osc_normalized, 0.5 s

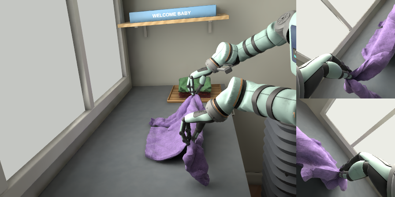R 452 -87 945, 21 4 -98, 96 17 21, 0, tips 13 33 105, 19 43 106, 5 43 105. L 453 267 916, 21 -3 -98, -96 17 -21, 0, tips 12 -33 106, 19 -43 106, 4 -43 107. Base. Camera 406 958 1290, 21 -92 -32, -98 -20 -9

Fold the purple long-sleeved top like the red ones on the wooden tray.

[-0.248, -0.013, -0.364, -0.019, 0.168, 0.001, 1.00, 0.000, 0.000, 0.000, 0.000, 0.000, 0.000, 0.000, 0.000, 0.000, -0.179, 0.001, -0.359, 0.023, 0.166, 0.002, 1.00, 0.000, 0.000, 0.000, 0.000, 0.000, 0.000, 0.000, 0.000, 0.000, 0.000, 0.000, 0.000]
